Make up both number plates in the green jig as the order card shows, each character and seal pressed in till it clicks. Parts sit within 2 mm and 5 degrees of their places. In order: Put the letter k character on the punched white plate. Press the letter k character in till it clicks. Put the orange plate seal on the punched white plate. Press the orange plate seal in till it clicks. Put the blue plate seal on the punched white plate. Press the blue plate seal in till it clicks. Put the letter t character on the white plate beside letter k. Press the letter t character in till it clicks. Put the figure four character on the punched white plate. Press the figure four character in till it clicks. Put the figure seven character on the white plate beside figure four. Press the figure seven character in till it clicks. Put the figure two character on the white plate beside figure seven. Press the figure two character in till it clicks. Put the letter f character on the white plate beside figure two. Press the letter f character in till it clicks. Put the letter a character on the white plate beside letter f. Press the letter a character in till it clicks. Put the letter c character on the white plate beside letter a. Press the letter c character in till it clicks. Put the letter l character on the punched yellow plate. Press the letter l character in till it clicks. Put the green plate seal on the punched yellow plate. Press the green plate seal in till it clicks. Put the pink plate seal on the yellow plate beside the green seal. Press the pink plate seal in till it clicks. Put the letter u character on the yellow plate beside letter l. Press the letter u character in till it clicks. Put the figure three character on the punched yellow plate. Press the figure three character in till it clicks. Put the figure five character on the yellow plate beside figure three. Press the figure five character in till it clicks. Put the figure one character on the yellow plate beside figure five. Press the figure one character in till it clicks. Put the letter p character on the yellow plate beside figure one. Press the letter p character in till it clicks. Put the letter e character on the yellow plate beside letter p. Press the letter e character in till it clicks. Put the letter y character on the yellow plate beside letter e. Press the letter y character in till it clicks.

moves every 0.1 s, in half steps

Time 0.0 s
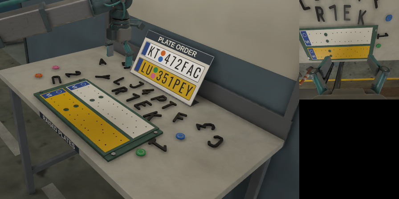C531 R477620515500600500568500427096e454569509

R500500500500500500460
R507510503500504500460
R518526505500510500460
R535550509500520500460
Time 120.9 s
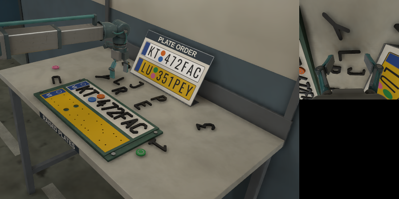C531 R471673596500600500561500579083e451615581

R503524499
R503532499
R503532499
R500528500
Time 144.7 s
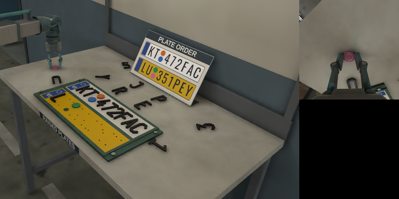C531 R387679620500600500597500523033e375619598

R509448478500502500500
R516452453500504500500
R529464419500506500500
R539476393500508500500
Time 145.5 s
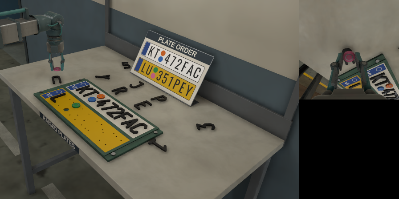C531 R398668591500600500599500515033e383611570

R554500356498510499500
R554500356498512499500
R554500356498512499500
R554500356498512499500
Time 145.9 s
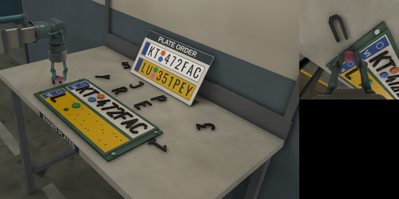C531 R407668566500600501600500509033e389611549

R554500356498510499500
R554500356498510499500
R554500356499510497500
R553502358499510497500
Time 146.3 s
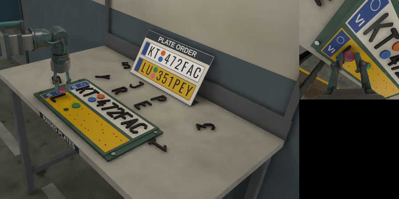C531 R416668541500600501600500502033e395611528

R547508374498510499500
R539516395498508499500
R528518427498506499500
R519516456
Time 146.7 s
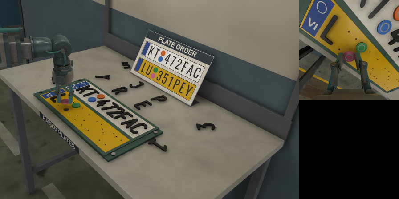C531 R423670522500600500600500497033e400613512

R511510478
hold
hold
hold
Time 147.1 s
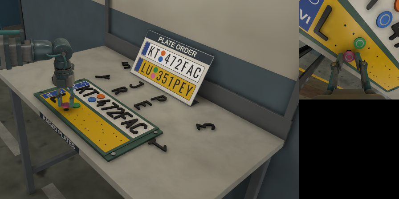C531 R424671520500600500600500497033e401614510

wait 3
R499510502
R497518501
R497520501
R500518500
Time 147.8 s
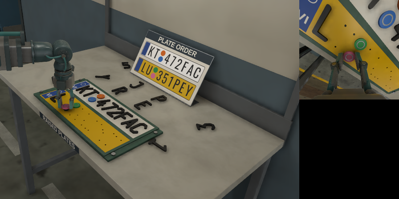C531 R424674520500600500600500497033e401615510

R500514500
R500514500
hold
hold
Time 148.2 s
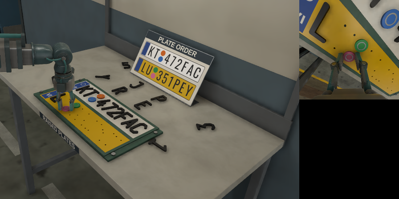C531 R424676520500600500600500497033e401617510

R500502500
hold
hold
R500502500500500500510
R500502500500500500509
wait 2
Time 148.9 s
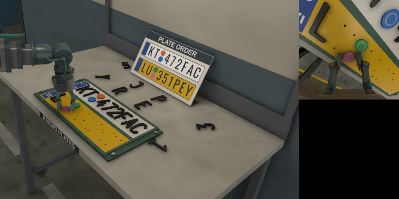C531 R424676520500600500600500497040e401617510

hold
hold
R500496500
R500486500
R500482500
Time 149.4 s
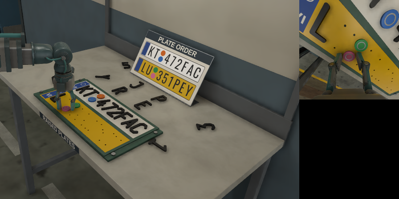C531 R424675520500600500600500497042e401617510

hold
hold
hold
R500500500500500500480
hold
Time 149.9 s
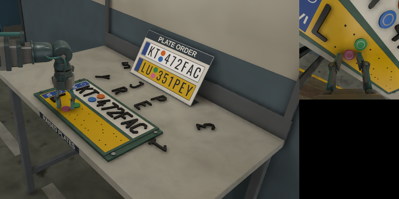C531 R424674520500600500600500497042e401615510

hold
hold
hold
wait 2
R500506500
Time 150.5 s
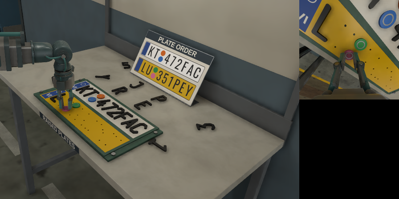C531 R424674520500600500600500497022e401615510

R500514500
R500522500
R500530500
R500532500
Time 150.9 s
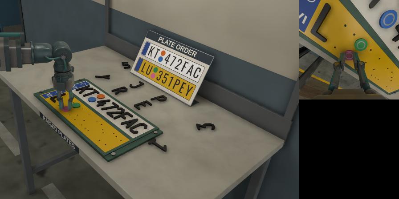C531 R424675520501600500600499497023e401616510

hold
hold
hold
R502508501
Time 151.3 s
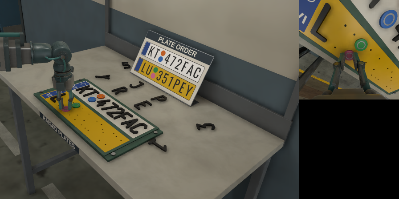C531 R424675520501600500600499497023e401616511

R500488504499502502500
R491478522499514502503
R479472548500532500540
R462478582500554500540
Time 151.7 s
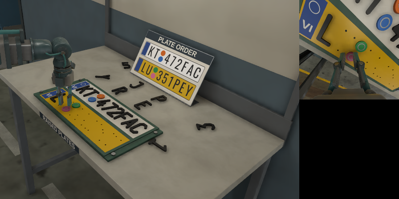C531 R423672523501600500599499490022e400614513

R450486612502572501540
R442494634502586501540
R438498643502594501540
R436500649502598501532
